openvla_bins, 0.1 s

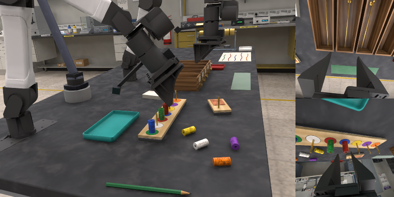R 54 6 707, 64 71 30, -11 -30 95, 34. L 209 -162 1023, 5 95 32, 45 -30 84, 75. Camera 287, -7 -95 -31

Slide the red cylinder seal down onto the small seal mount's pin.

128 133 130 128 128 129 116 128 128 128 128 128 128 255
